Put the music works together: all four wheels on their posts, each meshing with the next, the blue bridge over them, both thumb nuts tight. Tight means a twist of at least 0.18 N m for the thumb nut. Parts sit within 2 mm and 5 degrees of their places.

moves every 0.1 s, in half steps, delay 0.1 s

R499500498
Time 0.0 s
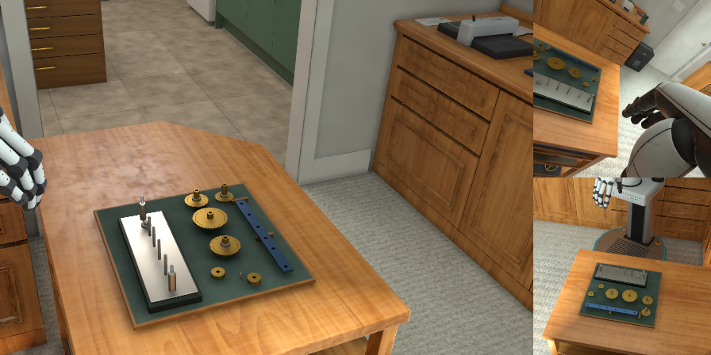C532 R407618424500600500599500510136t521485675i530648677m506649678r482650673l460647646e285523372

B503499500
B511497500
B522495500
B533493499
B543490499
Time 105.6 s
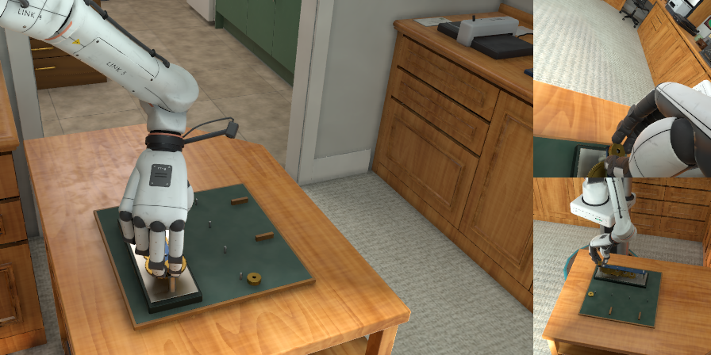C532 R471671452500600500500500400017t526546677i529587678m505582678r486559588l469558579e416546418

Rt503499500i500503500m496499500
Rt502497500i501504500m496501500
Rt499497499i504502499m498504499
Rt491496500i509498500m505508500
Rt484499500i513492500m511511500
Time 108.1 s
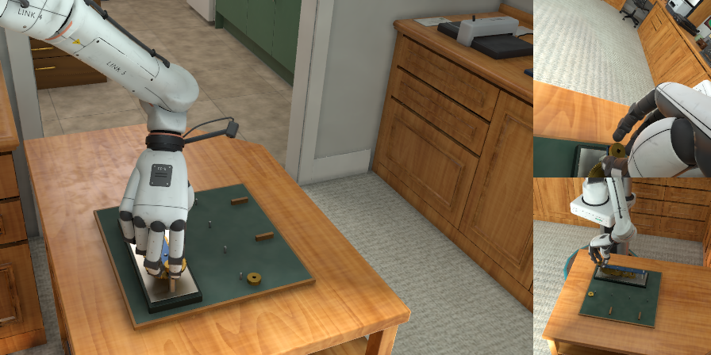C532 R471671452500600500500500400024t527543677i532591678m502584677r486559588l469558579e416546418

Rt485503500i509489500m513507500
Rt494506499i502491499m507500499
Rt501510499i497493499m502495499
Rt505512499i494494499m499492499
Rt506508499i496497499m499493499
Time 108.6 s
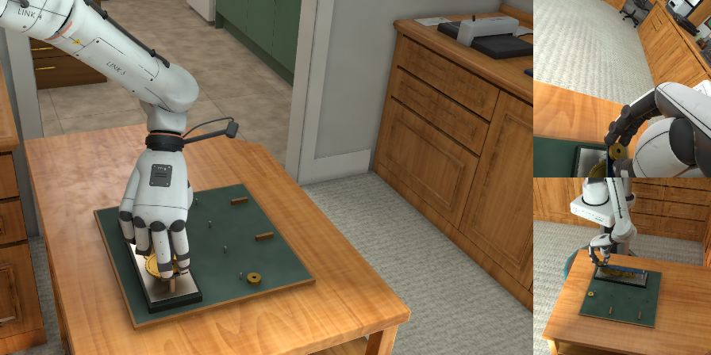C532 R471671452500600500500500400013t511549676i541577677m516590677r486559588l469558579e416546418

Rt506507499m499493499
Rt507507498i497499499m497493498
R499500498t509507498i495501499m495492498
Rt510507498i494502499m493491498
Rt511508498i493501499m493490498
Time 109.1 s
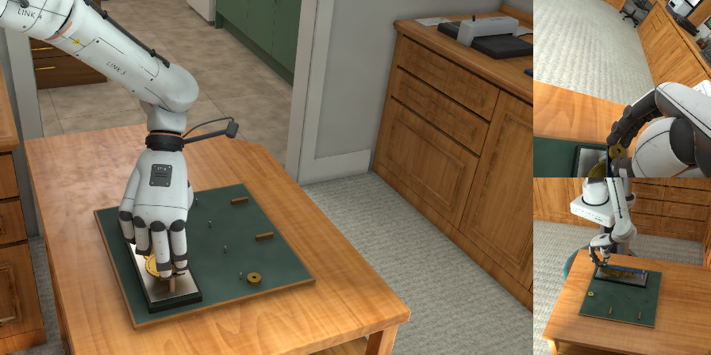C532 R471671452500600500500500400015t515548677i537581678m513588678r486559588l469558579e416546418

Rt511509497i493500498m494490498
Rt510510497i493499498m496489498
Ri495497498m498490498
Rt504501500i497502500m497496500
Rt503498500i500504500m496499500
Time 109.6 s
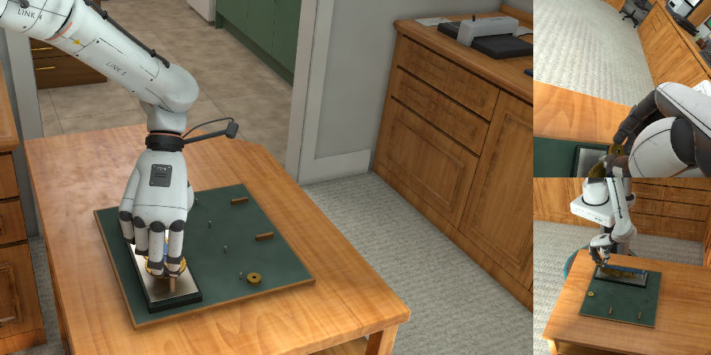C532 R471671452500600500500500400016t528547677i527588678m504580678r486559588l469558579e416546418

Rt503497500i501505500m496501500
Rt498496500i505502500m499504500
Rt489497500i510496500m506509500
Rt482499500i514490500m512511500
Rt482502500i511488500m514509500
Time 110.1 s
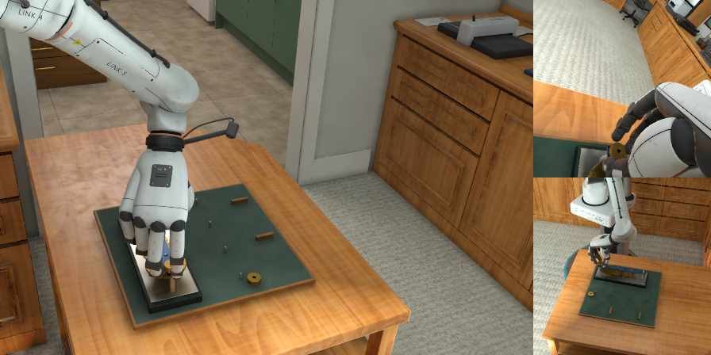C532 R471671452500600500500500400024t523543677i535589678m504586678r486559588l469558579e416546418

Rt490505499i505491499m510503499
Rt498509499i498493499m505497499
Rt504511499i495494499m500493499
Rt506509499i495496500m499492499
Rt506508499
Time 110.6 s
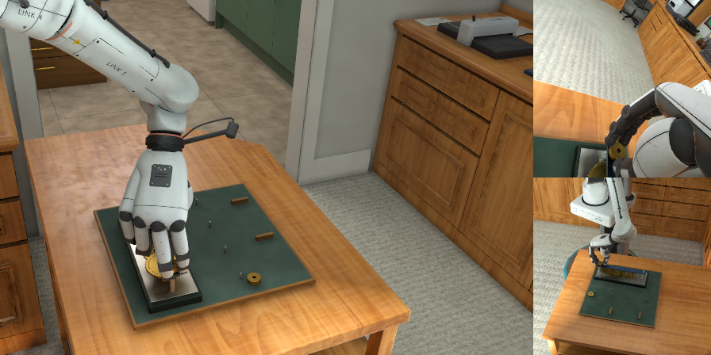C532 R471671452500600500500500400014t511549677i540577677m516590678r486559588l469558579e416546418

Rt507507498i497499499m497492498
Rt508507498i496500499m495492498
Rt510507498i495501499m494491498
Rt511508498i494501499m493490498
Rt511510497i493500498m494489497
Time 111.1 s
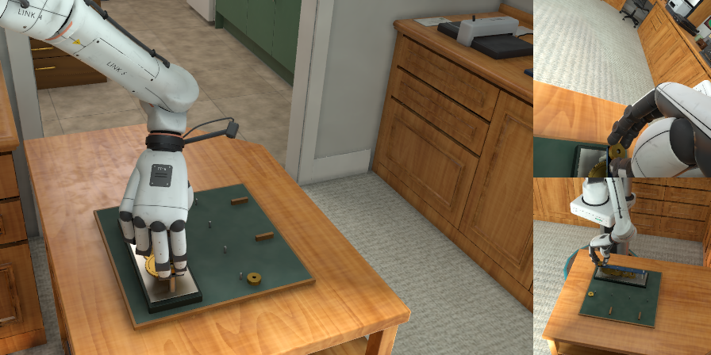C532 R471671452500600500500500400017t516546677i536582678m512587678r486559588l469558579e416546418

Rt510511497i493499498m495489498
Rt508511497i494497498m497490498
Rt505502500i496501500m497496500
Rt504499500i499502500m496499500
Rt503497500i501504500m496502500
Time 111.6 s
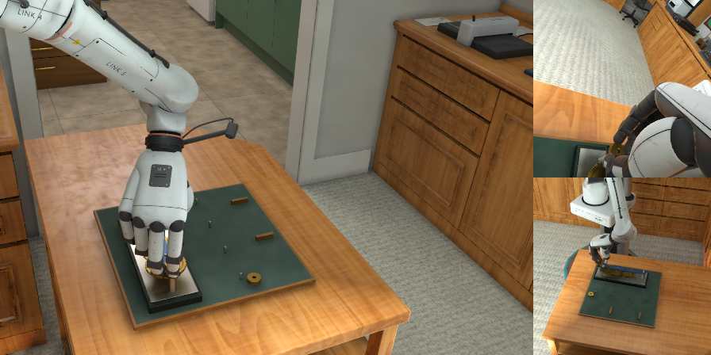C532 R471671452500600500500500400016t528547677i527589678m504579678r486559588l469558579e416546418

Rt500496499i503502499m497503499
Rt492496500i508498500m503508500
Rt485498500i513492500m510511500
Rt482501500i513488500m514510500
Rt487504500i508489500m512505500
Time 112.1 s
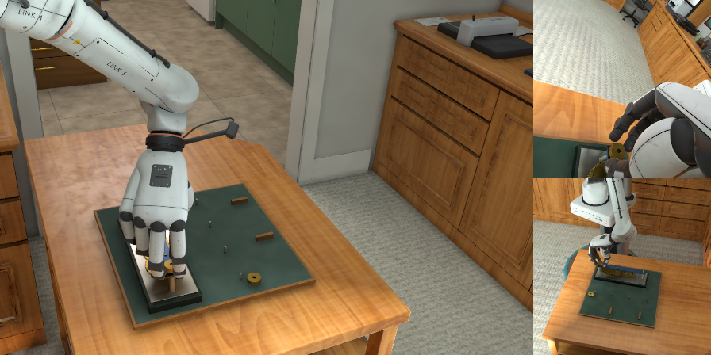C532 R471671452500600500500500400024t519542677i538587678m507589678r486559588l469558579e416546418

Rt495507499i501492499m507499499
Rt502510499i496494499m502494499
Rt504511498i494494498m499492499
Rt506508499i496497499m498493499
Rt506507499i497499499
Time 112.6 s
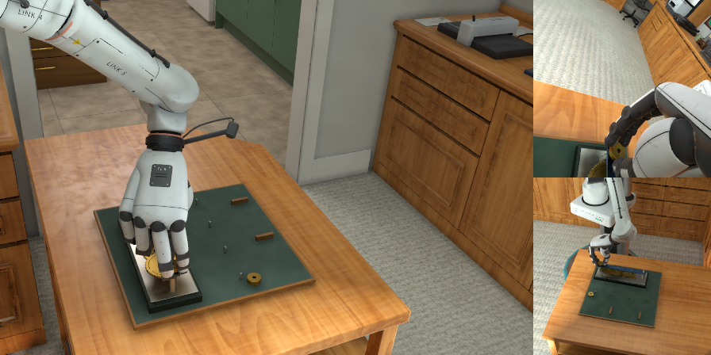C532 R471671452500600500500500400013t511549676i540576678m516589678r486559588l469558579e416546418

Rt508507498i496500499m496493498
Rt509507498i495501499m495493498
Rt510508498i494501499m494491498
Rt510509498i493501499m494490499
Rt510509497i493500498m494490498
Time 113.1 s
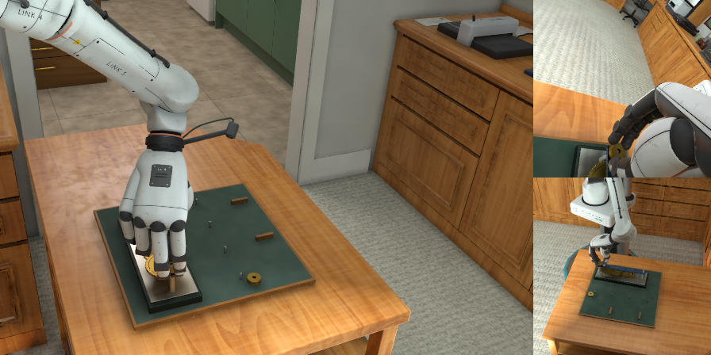C532 R471671452500600500500500400016t519547677i535583678m510586678r486559588l469558579e416546418

Rt508510497i493498498m496490498
R499500498t506511497i495497498m498491498
Rt504500500i498502500m497497500
Rt504497500i500505500m496500500
Rt502496500i502504500m496502500
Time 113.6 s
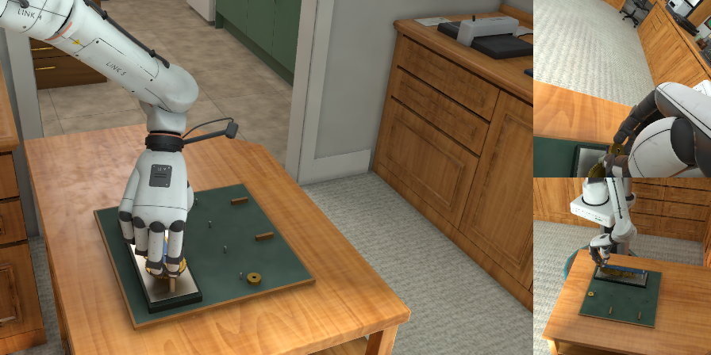C532 R471671452500600500500500400016t529547677i527589678m503579678r486559588l469558579e416546418

Rt496496500i506501500m500506500
Rt487497500i511495500m507510500
Rt482500500i513490500m513511500
Rt483502500i510489500m514508500
Rt492506500i504491500m509502500
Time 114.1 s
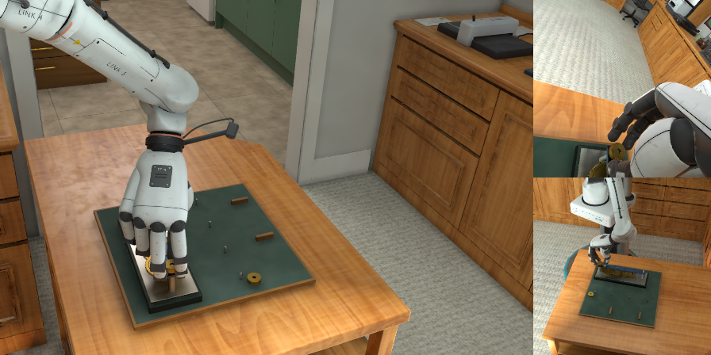C532 R471671452500600500500500400024t515543677i541585678m510591678r486559588l469558579e416546418

Rt500509499i498493499m503496499
Rt504512499i495493499m500492499
Rt506509499i495496499m499492499
hold
Rt507507498i496500499m497493498
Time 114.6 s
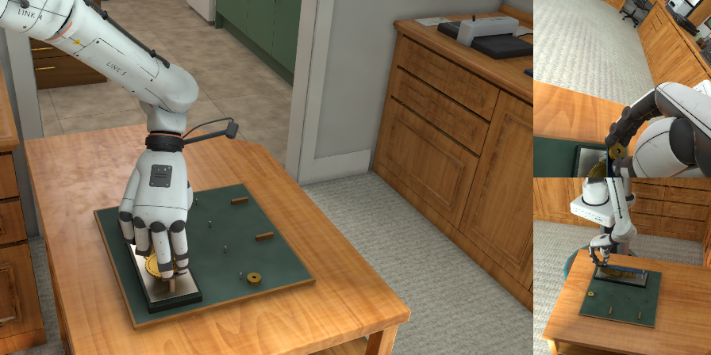C532 R471671452500600500500500400013t511549677i539577678m516589678r486559588l469558579e416546418

Rt509507498i496501499m495492498
Rt511507498i495501499m493491498
Rt511508498i494501499m493490498
Rt511510497i493500498m494489497
Rt509511497i493499498m496489498
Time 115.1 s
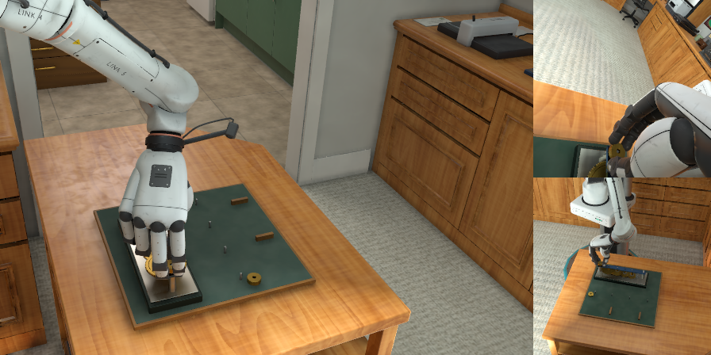C532 R471671452500600500500500400018t520546678i533584678m508585678r486559588l469558579e416546418

Rt507512497i494497498m497490498
Rt505502500i496501500m497496500
Rt504499499i499503499m496499499
Rt503497500i501504500m496502500
Rt499497499i505502499m498504499
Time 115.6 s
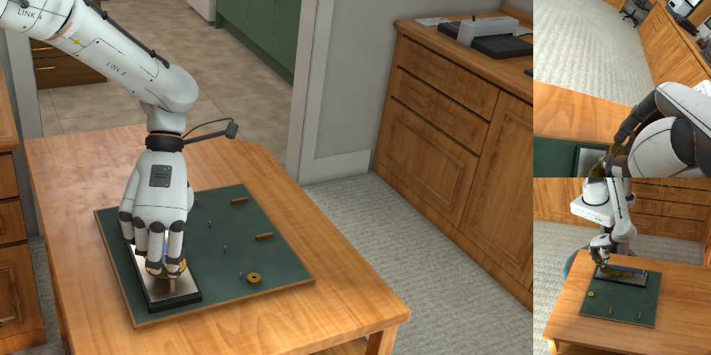C532 R471671452500600500500500400018t530546677i526590678m502580678r486559588l469558579e416546418

Rt491496500i510497500m504508500
Rt483499500i513491500m511511500
Rt482502500i512488500m515510500
Rt488505500i506490500m511504500
Rt497508499i500493499m506498499
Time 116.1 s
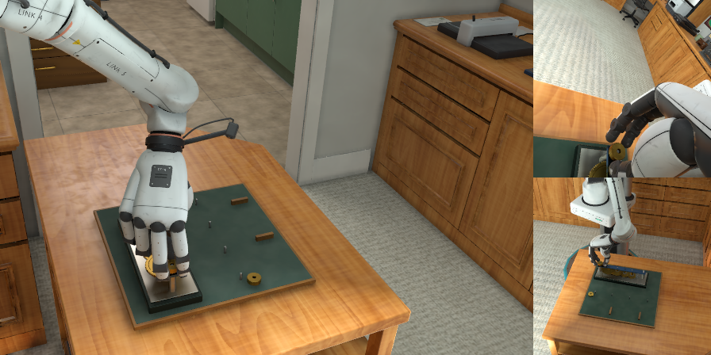C532 R471671452500600500500500400022t512544677i543582678m513592677r486559588l469558579e416546418

Rt503511498i495494499m501493499
Rt505511498i494494499m499492499
Rt506508499i496497500m498493499
Rt507508499i497498499
Rt509508498i496499498m496493498
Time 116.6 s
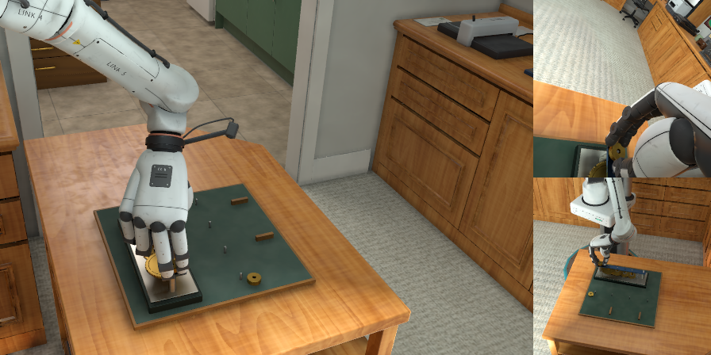C532 R471671452500600500500500400014t511548677i539578678m516588678r486559588l469558579e416546418

Rt510508498i495500498m495492498
Rt510508497i493500498m493491498
Rt510509497i493500498m494491498
Rt509510497i493499498m495491498
Rt508511498i494497499m496491499
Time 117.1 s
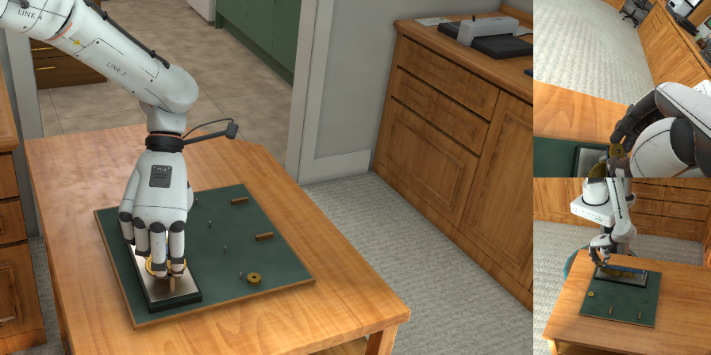C532 R471671452500600500500500400017t522547677i532586678m507583677r486559588l469558579e416546418

Ri495496499m498492499
Rt504499500i498502500m496498500
Rt503496499i500504499m496502500
Rt501496499i503504499m496503500
Rt494496500i507500500m502507500
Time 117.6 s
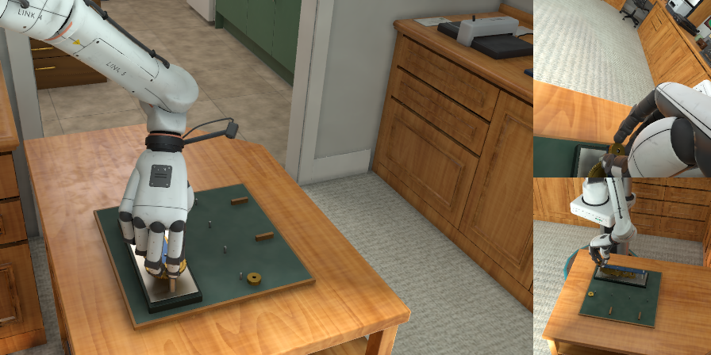C532 R471671452500600500500500400018t530546677i527591678m501580677r486559588l469558579e416546418

Rt486497500i512494500m509510500
Rt481500500i513489500m514511500
Rt485503500i509489500m512507500
Rt493506500i502491500m507501500
Rt501510499i497493499m502495499
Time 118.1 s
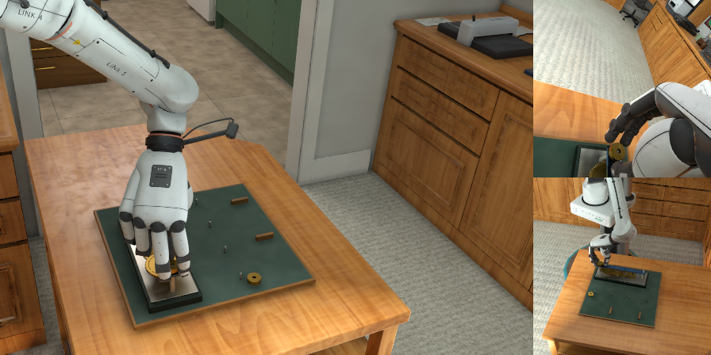C532 R471671452500600500500500400021t510544677i543581678m515592678r486559588l469558579e416546418

Rt505512499i494494499m500492499
Rt506508499i496497499m499493499
Rt507507499i497499500m499493499
Rt508507498i497500499m497493498
Rt509507498i495501499m495492498
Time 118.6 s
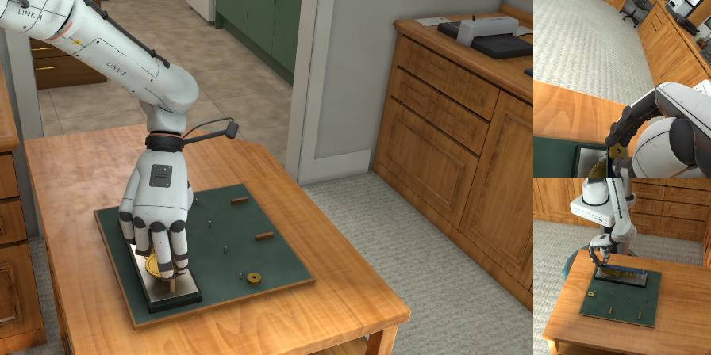C532 R471671452500600500500500400013t512549677i539578678m516589678r486559588l469558579e416546418

Rt510507498i494501499m493491498
Rt511508498i493501499m493490498
Rt511510497i493500498m494490498
Rt510511497i493499498m496489498
Ri495497498m497490498
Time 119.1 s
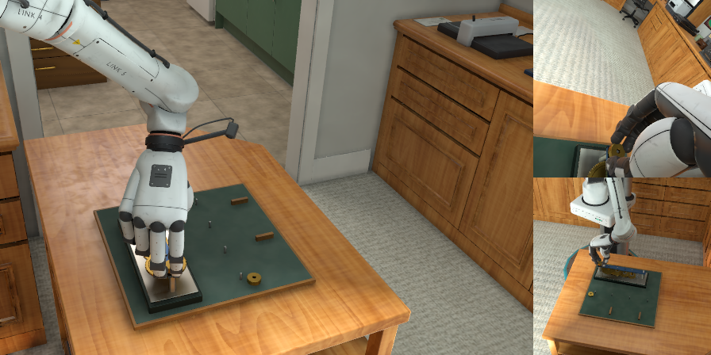C532 R471671452500600500500500400017t524546677i530586678m506583678r486559588l469558579e416546418

Rt504501500i497501500m497496500
Rt503498500i500504500m496500500
Rt502497500i502504500m497502500
Rt498497499i506502499m499505499
Rt489497500i511496500m506509500
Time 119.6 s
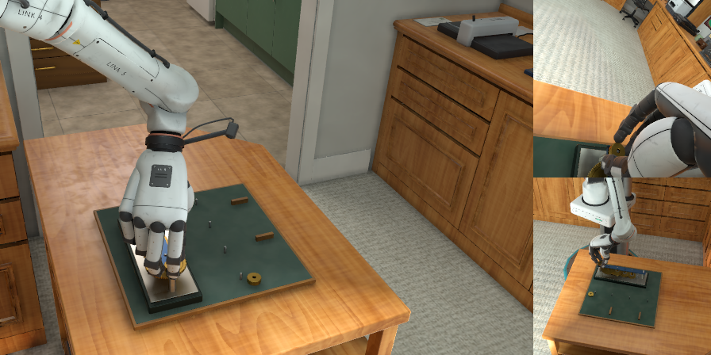C532 R471671452500600500500500400021t530544677i528592678m500581678r486559588l469558579e416546418

Rt483499500i513491500m512511500
Rt482502500i511488500m514509500
Rt490505499i505490499m510503499
Rt498509499i499492499m504497499
Rt504511499i495494499m500492499
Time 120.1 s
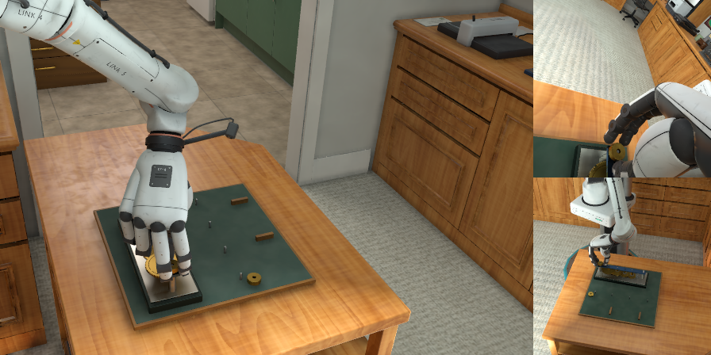C532 R471671452500600500500500400019t510546676i543579677m516592677r486559588l469558579e416546418

Rt506510499i495496500m499492499
Rt507508499i496498500
Rt507508498i496499499m497493498
Rt509508498i495500498m496492498
Rt510508498i494500498m494492498
